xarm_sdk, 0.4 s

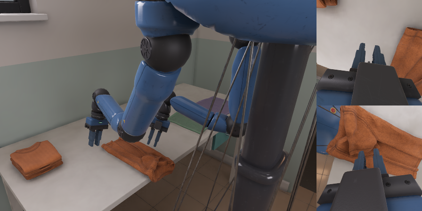R 367 -43 893, 6 38 -92, 82 51 26, 21. L 569 141 885, -3 30 -95, -5 -95 -29, 21. Base. Camera -268 624 1484, 61 -68 -40, -74 -68 2
right.set_servo_cartesian([367.1, -42.5, 892.7, 164.2, -16.6, 126.6])
right.set_gripper_position(188)
left.set_servo_cartesian([568.6, 141.1, 884.7, -162.9, 2.8, -2.4])
left.set_gripper_position(189)
base.move(0.0, 0.0, 0.0)

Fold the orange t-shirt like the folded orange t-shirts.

right.set_servo_cartesian([411.8, -45.1, 886.5, 167.9, -14.1, 120.0])
right.set_gripper_position(215)
left.set_servo_cartesian([576.9, 126.7, 879.8, -166.0, 4.1, -18.2])
left.set_gripper_position(216)
base.move(0.1, 0.2, 0.0)
